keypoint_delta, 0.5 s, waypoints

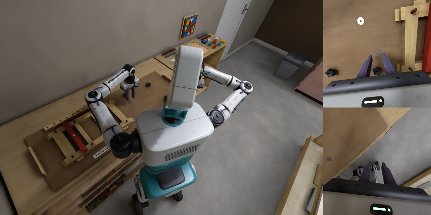R 286 827 821, 0 100 0, 100 0 -6, 35. L -137 910 849, 0 100 -1, -71 0 -71, 37. Base. Camera 984, 8 76 65, 99 -11 0

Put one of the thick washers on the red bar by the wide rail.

R500500500 L498543499501500501501500501 B500500500
